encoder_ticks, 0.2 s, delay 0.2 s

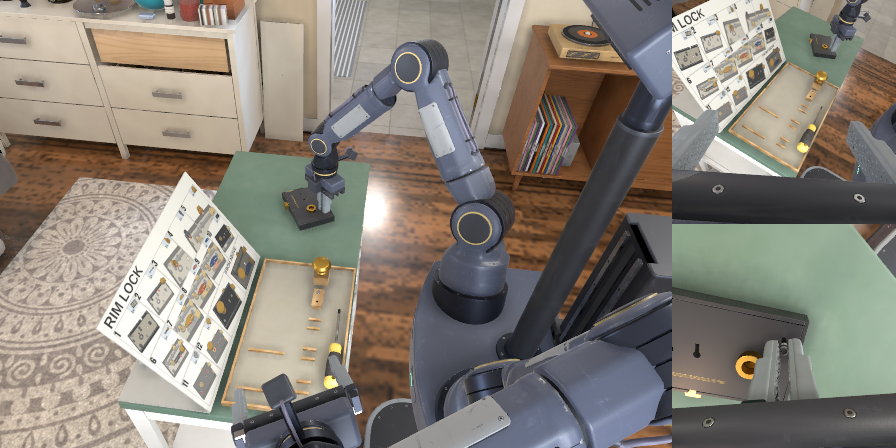R joints 26 33 -7 98 -20 41 -65, 422 -432 48, 0 0 -100, -74 67 0, 7. L joints 15 -5 -17 100 40 88 81, 369 276 391, 32 -80 -50, -89 -43 11, 110. Torso joints 565. Base. Camera 290 564 948, 7 -72 -69, -99 -12 3
2341,2419,1968,3158,1819,2516,1309,7,2222,1992,1856,3181,2506,3053,2970,110,565,0,0,2048

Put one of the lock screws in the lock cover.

2344,2430,1967,3158,1818,2504,1309,0,2222,1992,1856,3181,2506,3053,2970,110,565,0,0,2048
